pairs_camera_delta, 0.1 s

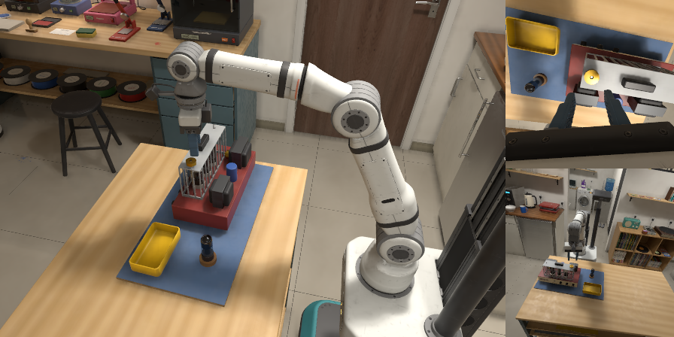R -144 -59 980, -2 76 65, -2 -65 76, 42. Base. Camera 1698, 2 -76 -65

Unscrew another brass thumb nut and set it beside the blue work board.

position x=-4 y=+5 z=+6 rotation rx=+0.0 ry=-0.1 rz=-0.1 | base forward=+0 left=+0 turn_left=+0.0
